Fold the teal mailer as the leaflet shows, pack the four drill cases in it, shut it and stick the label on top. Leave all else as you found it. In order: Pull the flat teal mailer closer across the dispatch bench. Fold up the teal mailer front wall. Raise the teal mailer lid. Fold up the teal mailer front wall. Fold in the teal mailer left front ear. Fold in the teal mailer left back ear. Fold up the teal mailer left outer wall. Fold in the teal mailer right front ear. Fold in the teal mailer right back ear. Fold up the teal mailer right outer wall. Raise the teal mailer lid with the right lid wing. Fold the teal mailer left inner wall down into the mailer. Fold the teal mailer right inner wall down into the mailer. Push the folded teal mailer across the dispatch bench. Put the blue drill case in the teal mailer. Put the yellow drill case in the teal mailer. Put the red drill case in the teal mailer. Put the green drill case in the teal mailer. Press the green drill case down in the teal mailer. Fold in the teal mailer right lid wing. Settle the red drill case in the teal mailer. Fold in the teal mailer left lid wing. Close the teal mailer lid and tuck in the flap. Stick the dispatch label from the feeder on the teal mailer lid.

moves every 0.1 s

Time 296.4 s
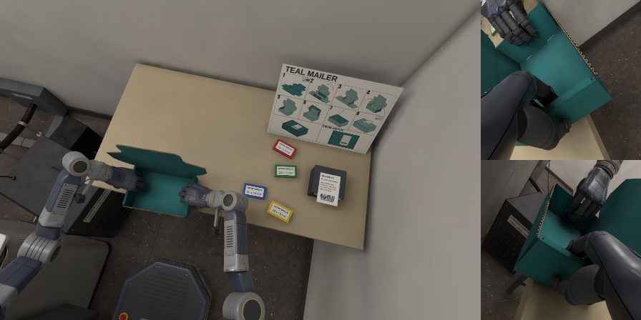C571 R455749294475597507407474525012t515545622i521570624m504573624r488575621l473577609e502702212 L396749307495600502402495518004t516460622i518442624m504439621r487441620l473438609e341721251

R491499500497499490500e503485509
R490499501497499488500t505533481i499483495m500493498r500494499l500497500
R491500500497500488500l500497500
R491501500496500488500l500497500
R492501501497500489500t506535479
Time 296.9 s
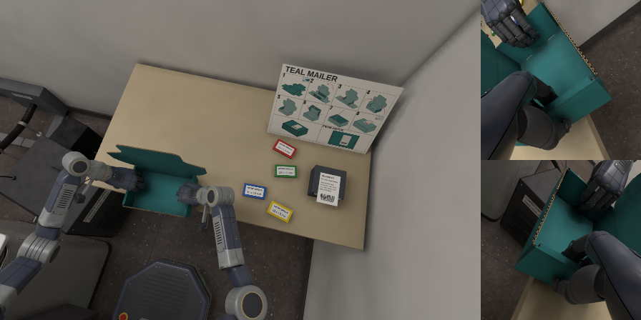C571 R454749294497600501403497526012t515543623i520569623m504571623r488572621l473574609e504694217 L396749307495600502402495518004t516459622i518442624m504439621r487441620l473438609e341721251

R494502500499500499500t506536478m500496499r500495499l499500500
R496503499502500509500i500485496l499501500
R497502499503500513500
R497502499503500513500
R496502499503499513500e496513495
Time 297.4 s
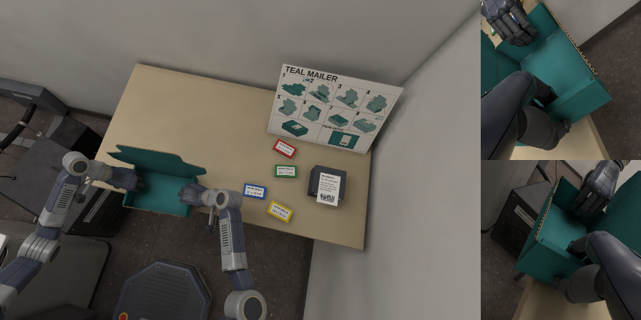C571 R455749294482598505405481525007t515546622i521567623m504570623r487571621l472575609e503698214 L396750307495600502402495518004t516460622i518442624m504439621r488441620l473438609e341721251

R495501499503499512500t505532480r501495499
R493500500502500508500t505530482r501496500l500498500
R493499500i500489497m501497500r500499500l501496500
R492499500500500503500r500501500
hold
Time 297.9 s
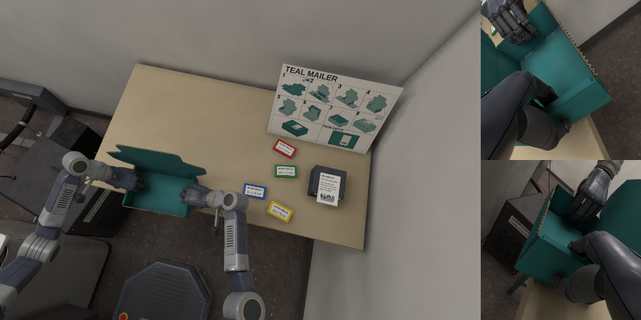C571 R455749294473596506407473524005t516547622i521565624m505568623r488571621l473576609e503701212 L396750307495600502402495518004t516460622i518442624m504439621r488441620l473438609e341721251

Rt504530482r500499500
Rm500497499r500497500
R492499500500501500500
R491499501499501495500t504529482r500501500
R491500501498500489500r500503500l500497501
R490501501497500486500t504529483r500501500l499499500
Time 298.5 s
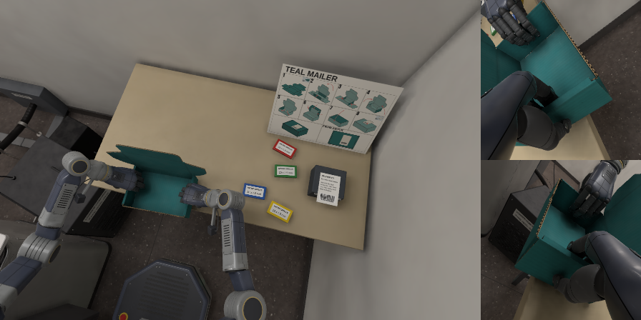C571 R455749294483598504405483525004t516548621i521566624m505568623r488571621l473574609e503698214 L396750307495600502402495518005t516460622i518442624m504439621r488441620l473438609e341721251

R489502501496500486500i499488496m500497498r500497500
R489504501496500487500t504529483m500496498r500495499l500502500e498483516
R490506501497500489500r500499500 Lr501503499l499499500
R491506501498499493500t506534476i500488496m500499500r500504501
Rt506535476m500499501l500498500
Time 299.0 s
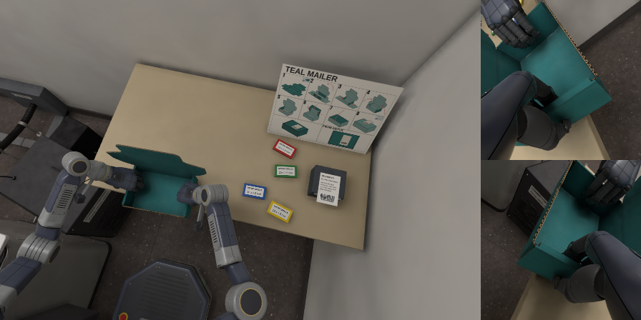C571 R455749294505600499404505526004t515547622i521565623m505567621r488571621l473575609e504690220 L396750307495600502402495518004t516460622i518442624m504439621r488441620l472437609e341721251

Rr500502500
Rr500497499
R492506501r500495499l500501500 L502505499
R495504502500500500500 L505504500
R499503504r500501500 L509502503499501500500
